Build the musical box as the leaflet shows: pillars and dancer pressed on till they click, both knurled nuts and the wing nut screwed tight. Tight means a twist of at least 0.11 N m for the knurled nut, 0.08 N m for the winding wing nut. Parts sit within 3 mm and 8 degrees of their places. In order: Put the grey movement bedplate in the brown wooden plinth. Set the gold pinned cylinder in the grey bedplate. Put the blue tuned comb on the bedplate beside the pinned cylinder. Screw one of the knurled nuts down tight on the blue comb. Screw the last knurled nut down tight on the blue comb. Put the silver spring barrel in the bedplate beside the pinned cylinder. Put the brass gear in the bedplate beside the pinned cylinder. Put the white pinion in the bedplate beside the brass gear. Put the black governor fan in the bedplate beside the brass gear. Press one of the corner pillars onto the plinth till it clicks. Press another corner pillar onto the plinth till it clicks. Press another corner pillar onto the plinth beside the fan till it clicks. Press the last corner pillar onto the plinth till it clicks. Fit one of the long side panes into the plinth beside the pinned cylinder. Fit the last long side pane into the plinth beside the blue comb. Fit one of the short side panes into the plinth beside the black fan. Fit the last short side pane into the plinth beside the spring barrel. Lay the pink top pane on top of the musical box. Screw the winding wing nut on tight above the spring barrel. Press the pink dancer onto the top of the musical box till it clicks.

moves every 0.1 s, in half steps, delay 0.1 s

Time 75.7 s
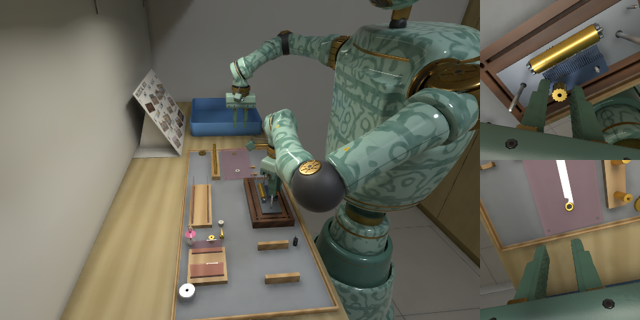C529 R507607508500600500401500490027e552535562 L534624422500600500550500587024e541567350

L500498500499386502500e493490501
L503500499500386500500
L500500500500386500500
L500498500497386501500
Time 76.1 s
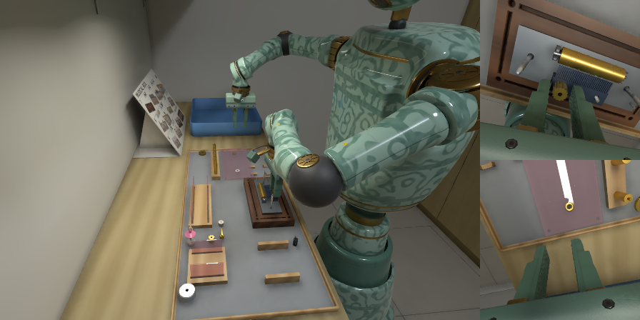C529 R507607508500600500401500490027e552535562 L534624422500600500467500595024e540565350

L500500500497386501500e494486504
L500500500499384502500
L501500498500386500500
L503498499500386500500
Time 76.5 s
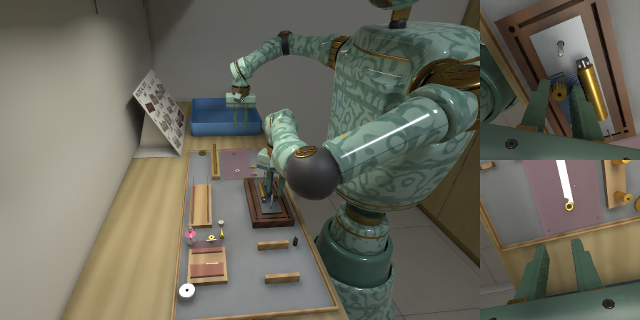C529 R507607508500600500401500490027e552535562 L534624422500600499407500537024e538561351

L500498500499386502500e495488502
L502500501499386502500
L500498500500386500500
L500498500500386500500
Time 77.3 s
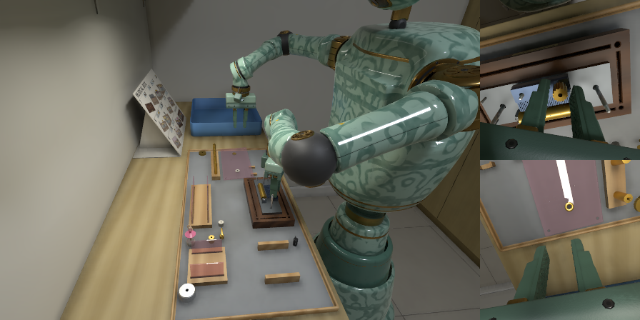C529 R507607508500600500401500490027e552535562 L534624422500600499477500403024e536554352

L501498498500394500483
L501500498500434500500e500496500
L502500501500476500500
hold
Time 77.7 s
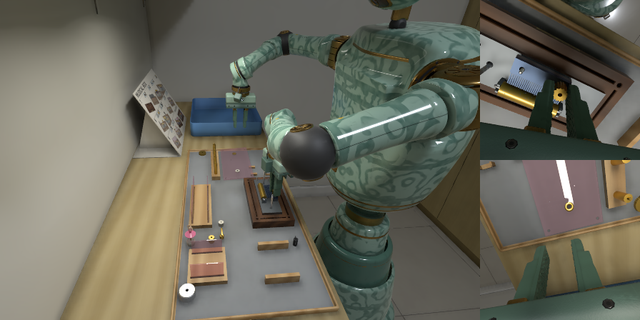C529 R507607508500600500401500490027e552535562 L534624422500600499537499407015e535552352

L502500501500508500500
L502500501500548500500
L502500501501592498500
L502500501501612498500
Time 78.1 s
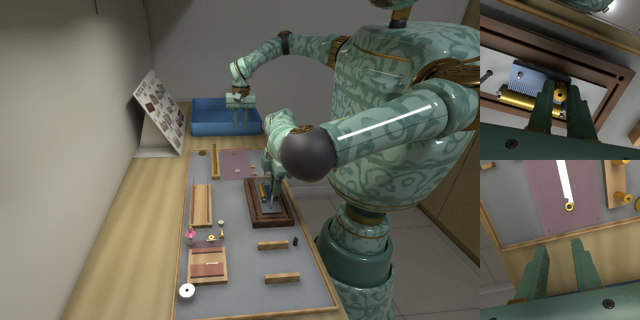C529 R507607508500600500401500490027e552535562 L534624422500600499514499401015e535552352

L502500501501614498500e506520496
L502500501501612498500
L502500501501612498500
L502500501501614498500
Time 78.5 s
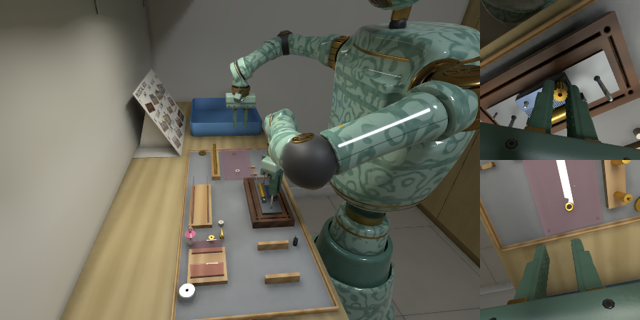C529 R507607508500600500401500490027e552535562 L534624422500600499435499424015e536556351

L500500500501614498500e506518496
L500500500501614498500
L500500500503614499500
L502500501503614499500
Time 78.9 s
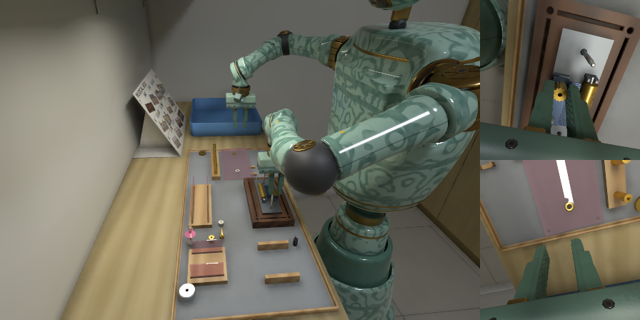C529 R507607508500600500401500490027e552535562 L534624422500600499400500500015e537559351

L502500501501612498500e508518497
L502500501500614500500
L500500500501614498500
L500500500501614498500
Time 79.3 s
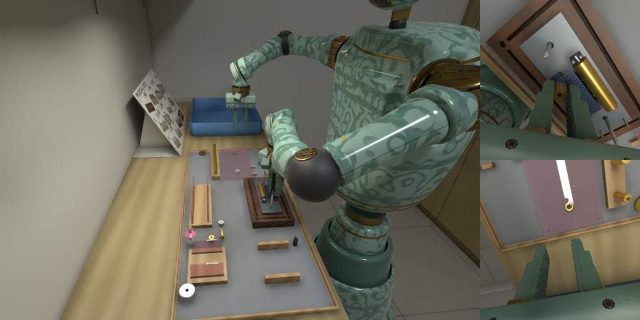C529 R507607508500600500401500490027e552535562 L534624422500600499435500576015e539562351

L502500501501612498500e508518497
L502500501501614498500
L502500501501614498500
L502500501503614499500
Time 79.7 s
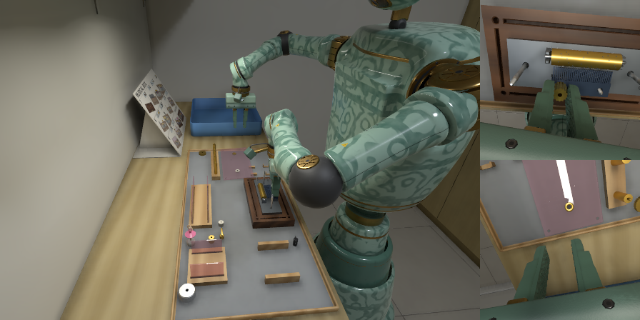C529 R507607508500600500401500490027e552535562 L534624422500600499515501599015e540565351

L502500501503614499500
L502500501501614498500e511520501
L502500501501608498500
L502500501501568498500
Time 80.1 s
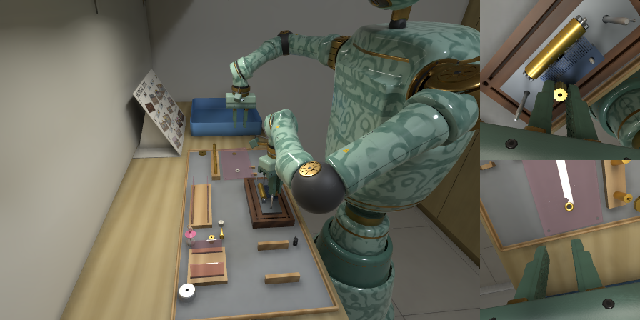C529 R507607508500600500401500490027e552535562 L534624422500600499584500555015e542568350

hold
hold
hold
L502500501502500501510
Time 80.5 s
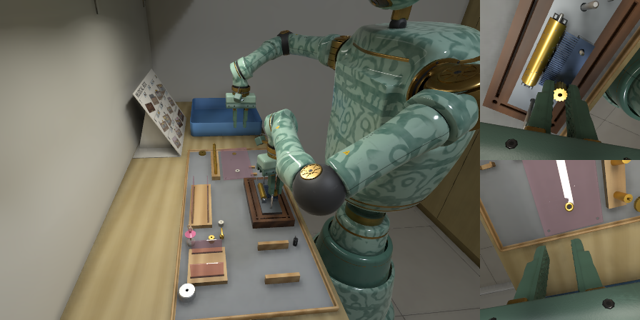C529 R507607508500600500401500490027e552535562 L534624422500600499593500537015e542569351

L502500501502500501509
hold
hold
L500498500500474500500
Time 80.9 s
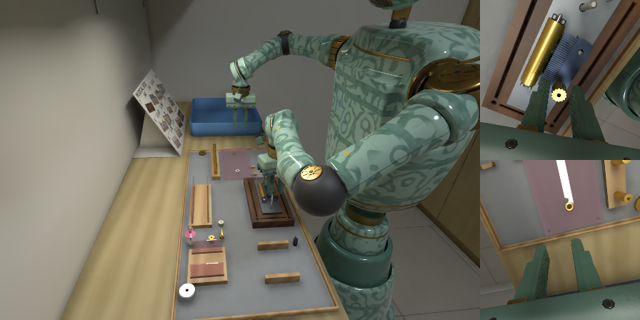C529 R507607508500600500401500490027e552535562 L534624422500600500593500537024e543570350

L500498500500430500500
L500498500500398500500
L500500500499386502500e493488501
L500500500497386501500
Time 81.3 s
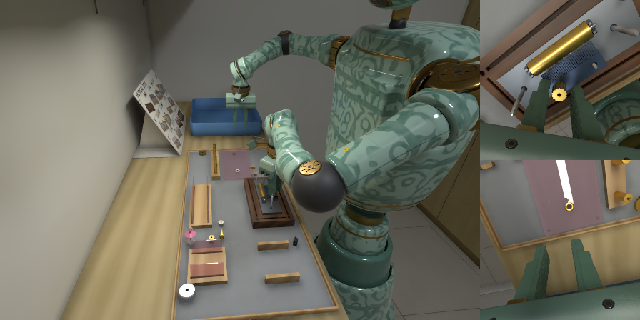C529 R507607508500600500401500490027e552535562 L534624422500600500559500581024e541567350

L500498500497386501500
L500498500499386502500
L501500498499386502500e496490498
L501498498499386502500
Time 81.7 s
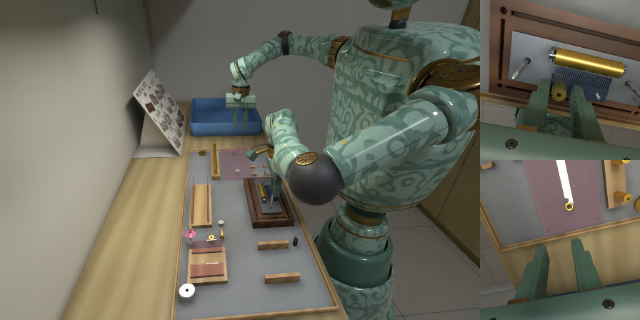C529 R507607508500600500401500490027e552535562 L534624422499600499477501597024e540564351

L503500499499386502500
L502500501499384502500
L500498500500386500500e495488502
L500498500500386500500
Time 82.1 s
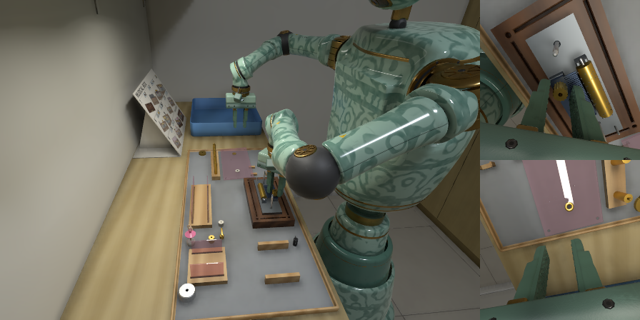C529 R507607508500600500401500490027e552535562 L534624422499600499412500547024e538561351

L500498500499386502500
L501500498499386502500
L502500501499388502500e496490500
L502498501500386500500
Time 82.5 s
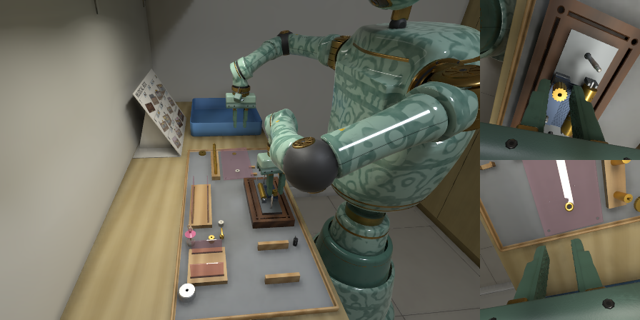C529 R507607508500600500401500490027e552535562 L534624422500600499407499464024e537558351

L500498500500388500500
L501498498499386502500
L503500499499386502500
L502500501500388500500e497490501
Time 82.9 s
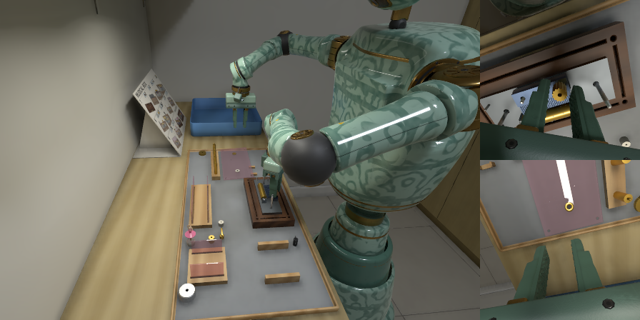C529 R507607508500600500401500490027e552535562 L534624422500600499466499406024e536554352

L500500500500386500500
L500498500499412502483
L500498500499456502500
hold
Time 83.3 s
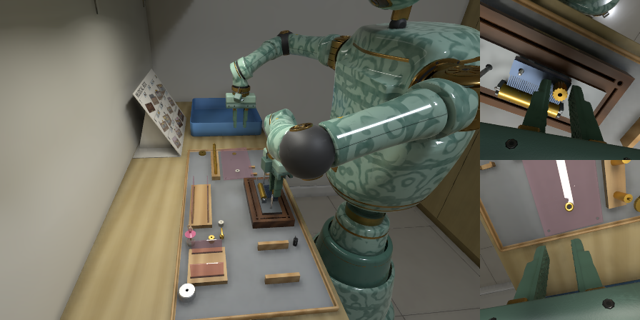C529 R507607508500600500401500490027e552535562 L534624422500600499536499407015e535551352

hold
L502500501501526498500
L502500501501572498500e504516496
L502500501501604498500
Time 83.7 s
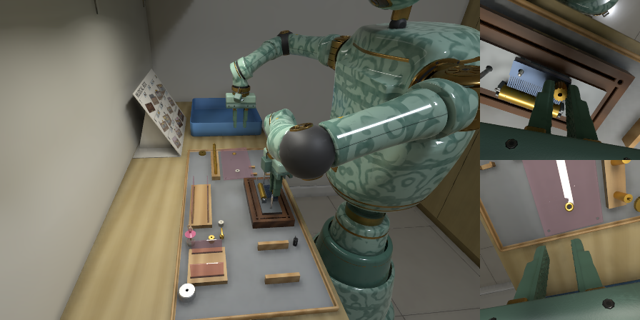C529 R507607508500600500401500490027e552535562 L534624422501600499523499403015e535551352

L502500501501612498500
L502500501501612498500
L502500501501614498500
L500500500501614498500e508520497
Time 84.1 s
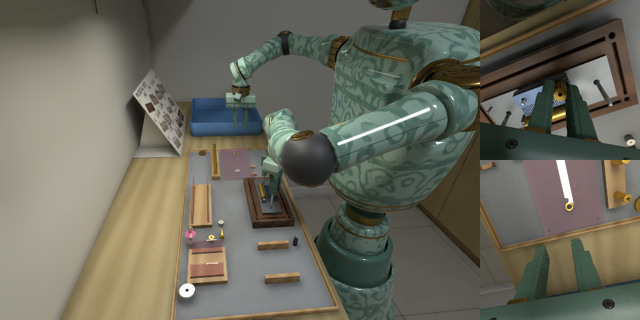C529 R507607508500600500401500490027e552535562 L534624422501600499443499418015e536555352

L500500500501614498500
L500500500500614500500
L500500500500616500500
L500500500501614498500
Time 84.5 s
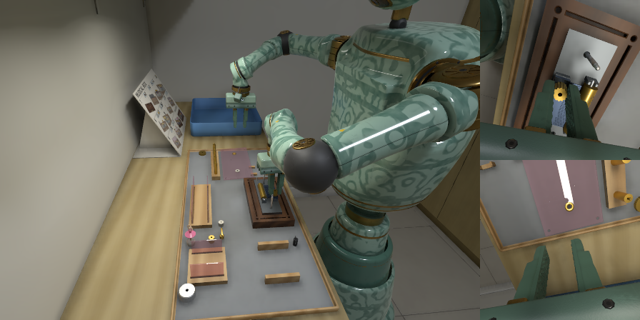C529 R507607508500600500401500490027e552535562 L534624422500600498401500490015e537558352

L500500500501612498500e509520496
L500500500503614499500
L500500500501616498500
L500500500501614498500
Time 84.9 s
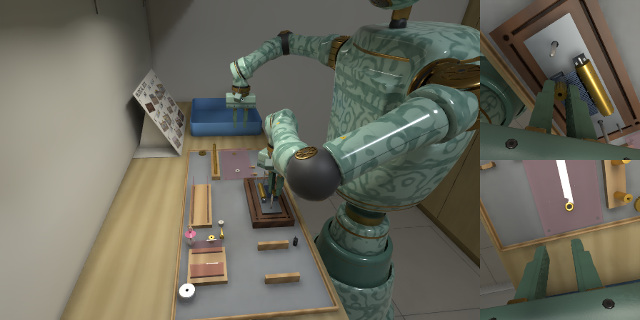C529 R507607508500600500401500490027e552535562 L534624422500600499427500568014e539562351

L500500500501614498500
L500500500501614498500e508520497
L500500500501614498500
L500500500501614498500
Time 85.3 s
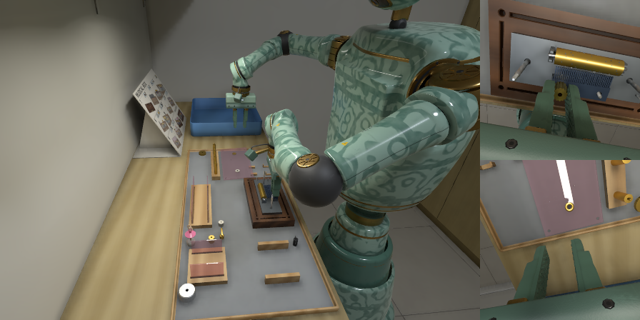C529 R507607508500600500401500490027e552535562 L534624422500600499503501600014e540565351

L500500500501616498500
L500500500503614499500
L502500501503614499500e512520499
L502500501501590498500
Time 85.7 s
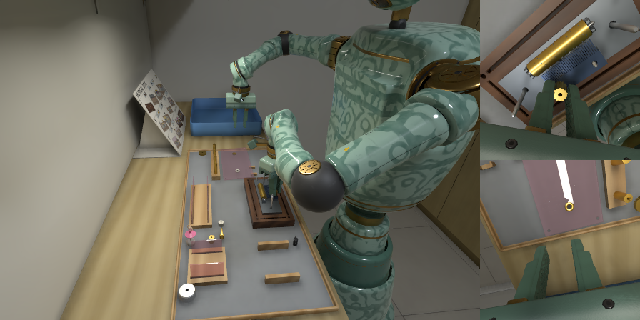C529 R507607508500600500401500490027e552535562 L534624422500600500578500563014e541567350

L502500501501544498500
hold
hold
L502500501500500500510
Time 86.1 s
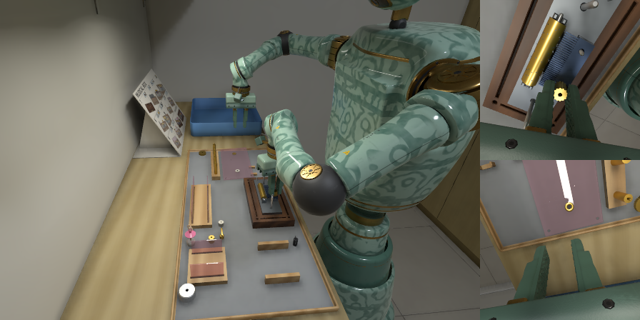C529 R507607508500600500401500490027e552535562 L534624422500600499593500537014e542569350

hold
hold
hold
L500498500500492500500
L500498500500452500500
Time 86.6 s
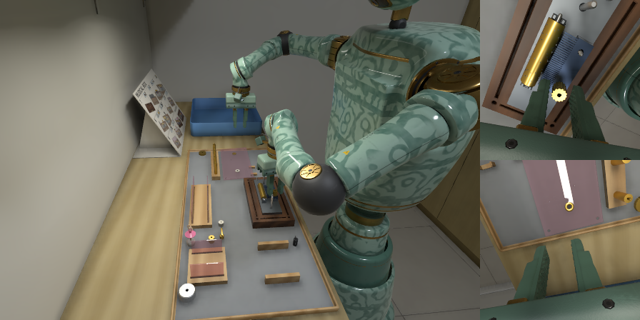C529 R507607508500600500401500490027e552535562 L534624422500600499593500537024e542569351

L500500500500408500500
L500500500499390502500e496490498
L500498500499388502500
L502498501499386502500
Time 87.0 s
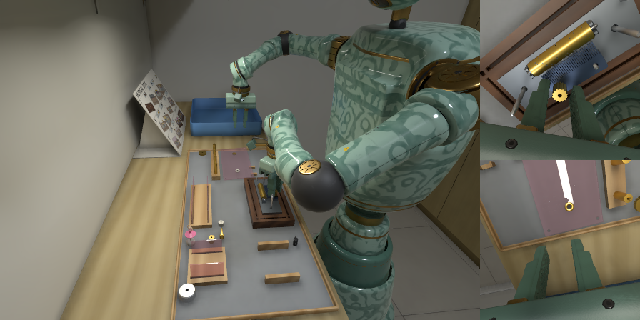C529 R507607508500600500401500490027e552535562 L534624422500600500559500581024e541567350

L501500498499384502500
L501500498499386502500e493488501
L500498500499388502500
L502498501500388500500
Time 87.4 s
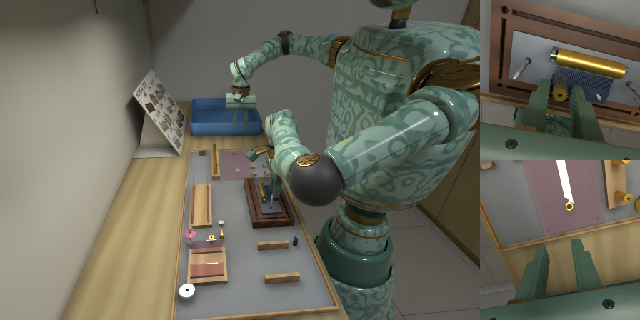C529 R507607508500600500401500490027e552535562 L534624422499600499477500597024e540564350

L500498500498386499500
L500500500498384499500e495488502
L501500498499384502500
L501498498499386502500
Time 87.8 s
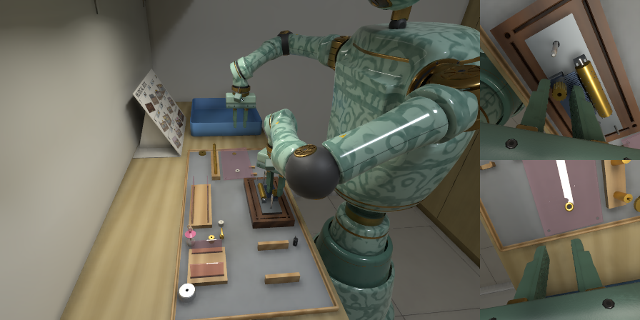C529 R507607508500600500401500490027e552535562 L534624422500600499412501547024e538561351

L500498500499388502500
L502500501500388500500e496490503
L502500501500386500500
L503500499498386499500
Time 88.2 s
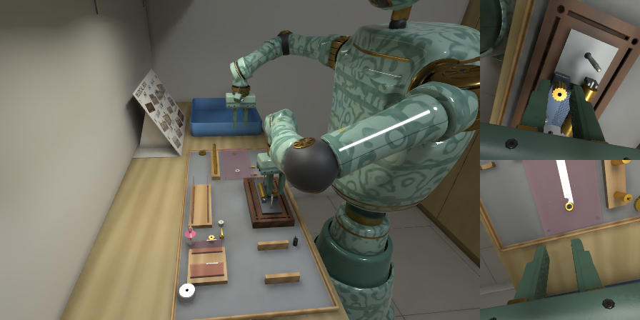C529 R507607508500600500401500490027e552535562 L534624422500600499407500464024e537558351

L500498500497386501500
L500498500499386502500e496490503
L502500501499388502500
L502498501499386502500
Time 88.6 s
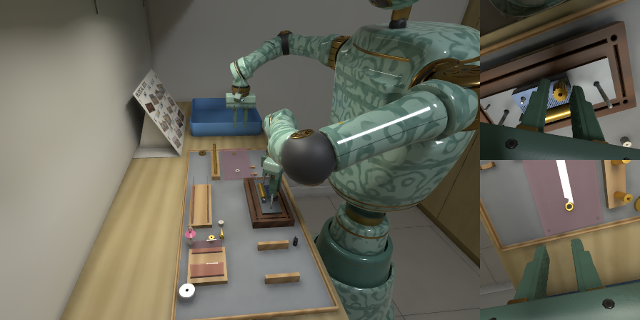C529 R507607508500600500401500490027e552535562 L534624422501600499466499406024e536554352

L500498500499394502483
L501500498500434500500
L500500500502476501500
L500500500500496500500
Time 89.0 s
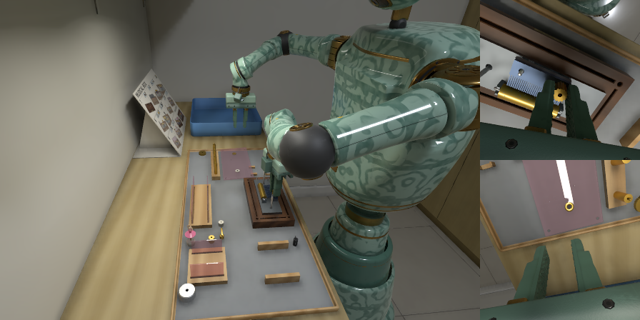C529 R507607508500600500401500490027e552535562 L534624422501600499536499407014e535551352

L500500500500508500500
L500500500500548500500e504512497
L500500500501590498500
L500500500501610498500
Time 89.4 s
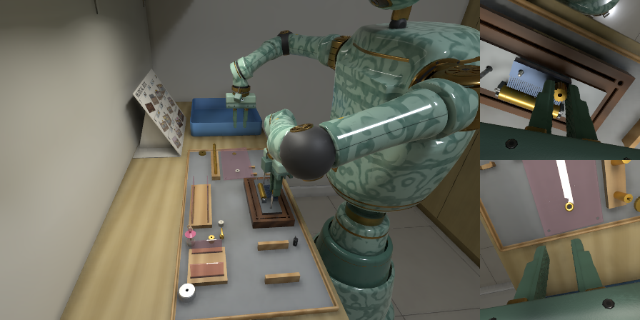C529 R507607508500600500401500490027e552535562 L534624422500600499523499403014e535552352

L500500500501614498500
L500500500501614498500
L500500500501614498500e506520496
L500500500503614499500
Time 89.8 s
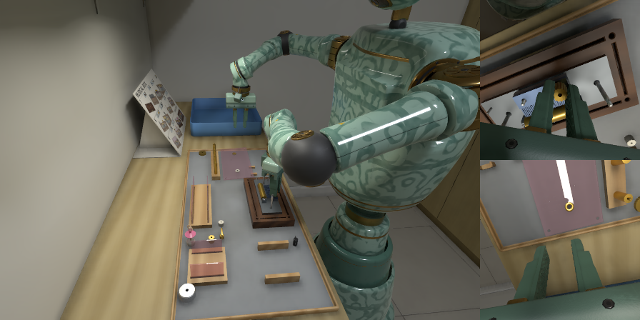C529 R507607508500600500401500490027e552535562 L534624422501600499443500418014e536555352

L500500500503614499500
L500500500501614498500
L502500501501614498500
L502500501503616499500e508520497
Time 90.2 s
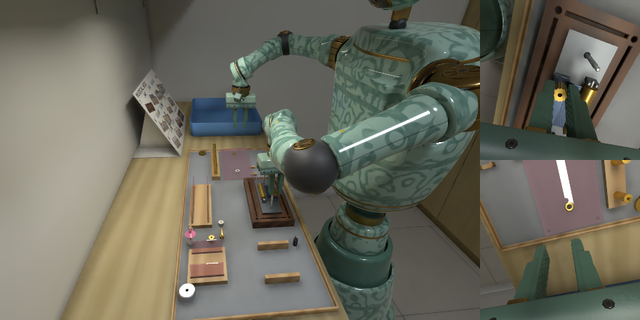C529 R507607508500600500401500490027e552535562 L534624422500600499401500489014e537558351

L502500501503614499500
L502500501501614498500
L502500501501612498500
L502500501501614498500e510520498
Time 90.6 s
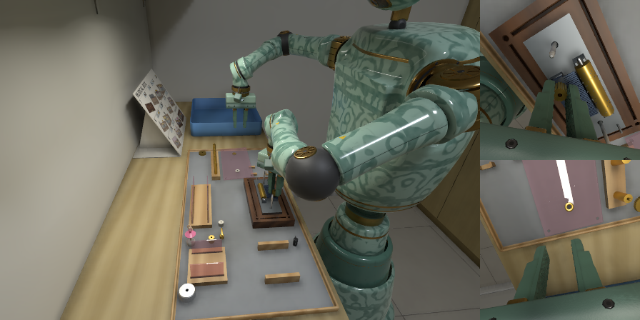C529 R507607508500600500401500490027e552535562 L534624422500600499426501568014e538562351

L502500501501614498500
L502500501501614498500
L502500501501614498500
L502500501501614498500
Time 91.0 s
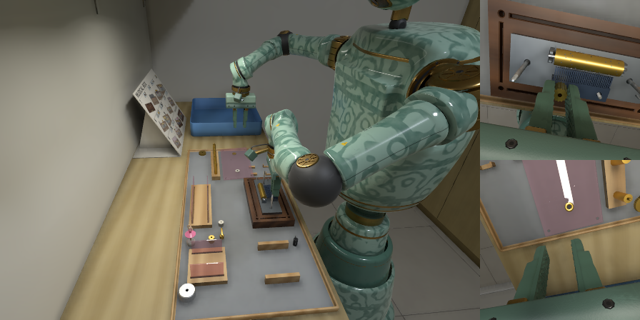C529 R507607508500600500401500490027e552535562 L534624422499600499503501600014e540565351

L502500501501614498500e510520498
L502500501502612496500
L502500501502604496500
L502500501501568498500
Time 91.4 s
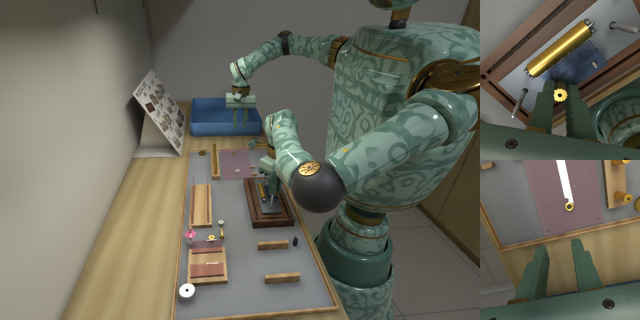C529 R507607508500600500401500490027e552535562 L534624422500600499577501563014e542568351

hold
hold
hold
L502500501500500500510
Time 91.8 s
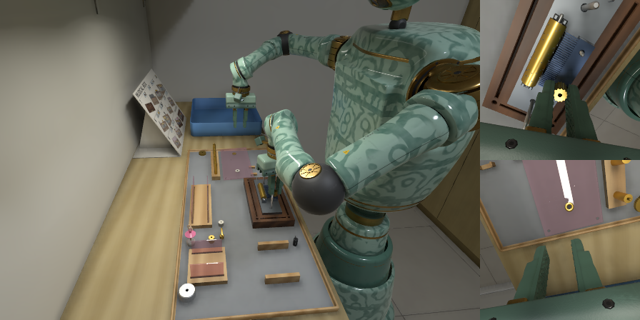C529 R507607508500600500401500490027e552535562 L534624422500600499593500538014e542569351

hold
L501498498
hold
L500498500502474501500
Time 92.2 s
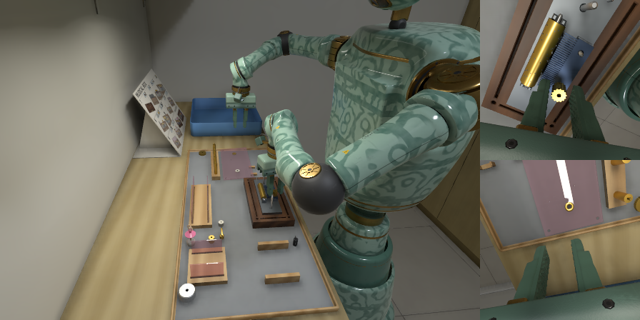C529 R507607508500600500401500490027e552535562 L534624422500600499593500537024e542569351

L500500500502430501500
L500500500500398500500e496492498
L500500500499386502500
L502500501499386502500
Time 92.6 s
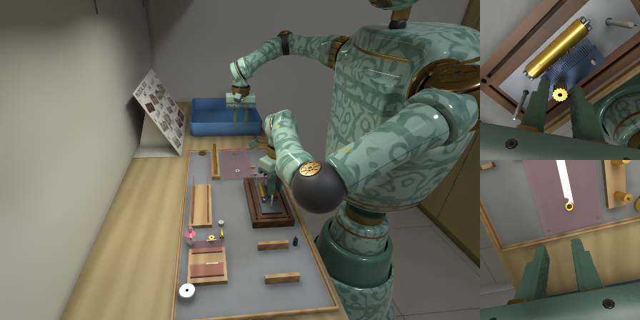C529 R507607508500600500401500490027e552535562 L534624422500600500567500574024e542568350

L500498500499386502500
L500498500500384500500e495488502
L501498498500386500500
L501500498500388500500
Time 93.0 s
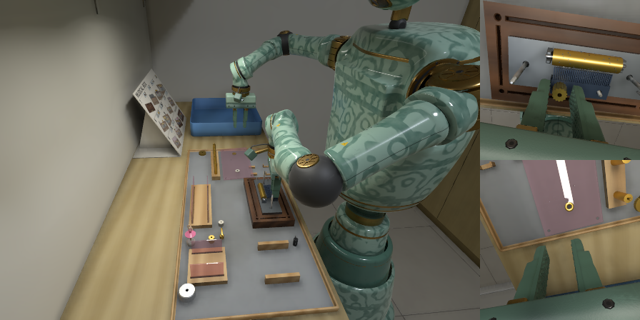C529 R507607508500600500401500490027e552535562 L534624422499600500487500599024e540565350

L500500500497388501500
L502500501497386501500e493488505
L502498501499384502500
L501498498500386500500
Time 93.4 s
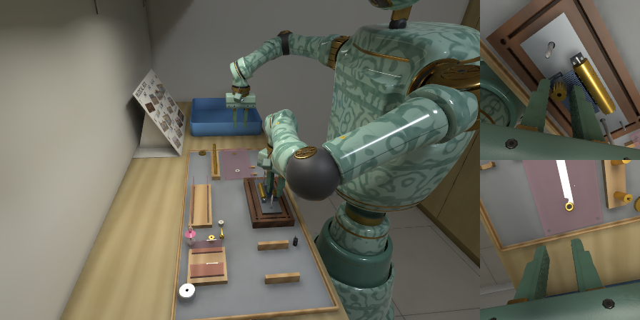C529 R507607508500600500401500490027e552535562 L534624422499600499417500556024e538561351

L500498500500388500500
L500500500499386502500e495490502
L500500500499386502500
L503498499499388502500
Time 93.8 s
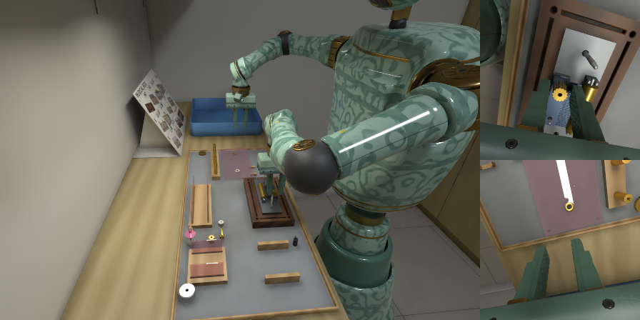C529 R507607508500600500401500490027e552535562 L534624422500600499404499473024e537558351

L503498499500388500500
L500498500500386500500e497488501
L500500500499386502500
L502500501499388502500
